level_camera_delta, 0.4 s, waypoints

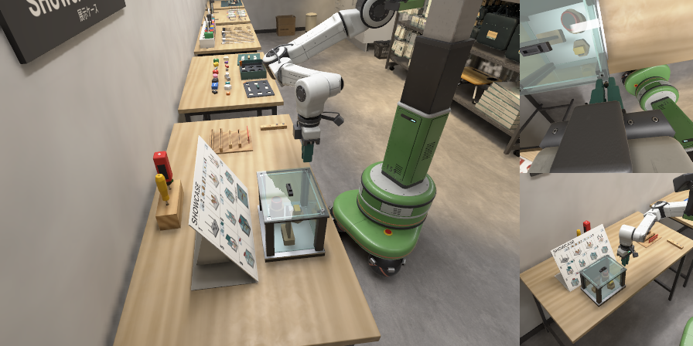R 131 545 805, 0 100 1, -10 -1 99, 10. Base. Camera 768, -2 60 80, 100 4 0

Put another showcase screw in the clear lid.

R501515491500500501490 B500499500
